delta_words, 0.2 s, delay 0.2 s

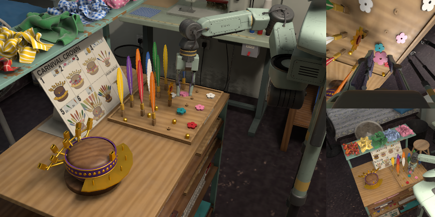R 91 762 1271, -6 99 -14, 100 5 -2, 35. Base. Camera 874, 0 56 83, 100 -1 0

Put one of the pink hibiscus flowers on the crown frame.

R left 45 up 20 near 89 tipaway 2 cw 17 tipright 1 close 35 B500500500
